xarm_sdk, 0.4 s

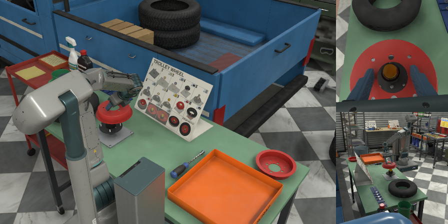R 375 -382 1066, 64 -3 -77, -5 -100 0, 61. Base. Camera -630 501 1939, 50 -65 -57, -79 -62 1
arm.set_servo_cartesian([374.7, -382.1, 1065.9, -179.9, -39.9, -3.0])
arm.set_gripper_position(469)
base.move(0.0, 0.0, 0.0)

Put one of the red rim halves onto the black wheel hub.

arm.set_servo_cartesian([401.4, -374.4, 1013.8, -179.9, -39.9, -3.6])
arm.set_gripper_position(394)
